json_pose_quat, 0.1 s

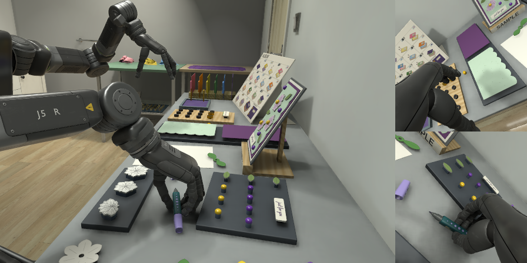R 603 -151 16, -1 4 -100, 98 20 0, 11, tips 16 34 124, 21 60 125, 5 61 124, -13 60 122, -28 58 109. L 461 347 189, 0 0 -100, -100 0 0, 96, tips 15 12 123, 21 -106 124, 4 -106 125, -13 -107 122, -28 -104 102. Base. Camera 664 -625 325, -5 95 -32, 100 6 3
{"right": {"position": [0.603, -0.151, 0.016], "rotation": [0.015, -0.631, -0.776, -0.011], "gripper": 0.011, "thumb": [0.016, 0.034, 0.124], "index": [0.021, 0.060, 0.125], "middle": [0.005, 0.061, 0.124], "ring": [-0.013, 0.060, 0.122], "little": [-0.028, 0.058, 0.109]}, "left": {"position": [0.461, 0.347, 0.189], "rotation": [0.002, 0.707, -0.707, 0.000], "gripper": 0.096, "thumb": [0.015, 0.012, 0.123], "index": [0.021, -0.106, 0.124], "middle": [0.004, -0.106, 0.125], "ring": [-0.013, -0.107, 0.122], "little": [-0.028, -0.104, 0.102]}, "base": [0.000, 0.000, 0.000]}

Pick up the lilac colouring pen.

{"right": {"position": [0.603, -0.151, 0.035], "rotation": [0.013, -0.624, -0.781, -0.010], "gripper": 0.000, "thumb": [0.016, 0.042, 0.122], "index": [0.021, 0.054, 0.123], "ring": [-0.013, 0.058, 0.121], "little": [-0.027, 0.058, 0.109]}}
